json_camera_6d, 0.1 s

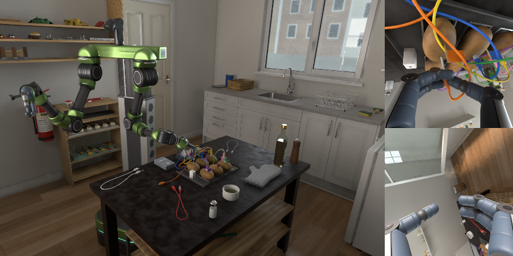R -758 -77 1186, 35 75 -56, -19 64 74, 34, tips 0 -26 129, 12 24 131, -12 25 131. L 16 185 1612, 69 73 -1, 53 -49 69, 0, tips 0 6 128, 12 0 127, -12 -14 132. Base. Camera 1549, 2 -95 -32
{"right": {"position": [-0.758, -0.077, 1.186], "rotation": [-0.916, 0.156, -0.369, -0.191, 0.641, 0.744], "gripper": 0.034, "thumb": [0.000, -0.026, 0.129], "index": [0.012, 0.024, 0.131], "middle": [-0.012, 0.025, 0.131]}, "left": {"position": [0.016, 0.185, 1.612], "rotation": [-0.498, 0.482, 0.721, 0.531, -0.489, 0.693], "gripper": 0.000, "thumb": [0.000, 0.006, 0.128], "index": [0.012, 0.000, 0.127], "middle": [-0.012, -0.014, 0.132]}, "base": [0.000, 0.000, 0.000]}

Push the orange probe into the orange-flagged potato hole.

{"right": {"position": [-0.758, -0.077, 1.186], "rotation": [-0.916, 0.155, -0.369, -0.191, 0.641, 0.744], "gripper": 0.034, "thumb": [0.000, -0.026, 0.129], "index": [0.012, 0.024, 0.130], "middle": [-0.012, 0.026, 0.131]}, "left": {"position": [0.011, 0.189, 1.615], "rotation": [-0.498, 0.482, 0.721, 0.531, -0.488, 0.693], "gripper": 0.000, "thumb": [0.000, -0.003, 0.122], "index": [0.012, 0.002, 0.126], "middle": [-0.012, -0.001, 0.126]}, "base": [0.000, 0.000, 0.000]}
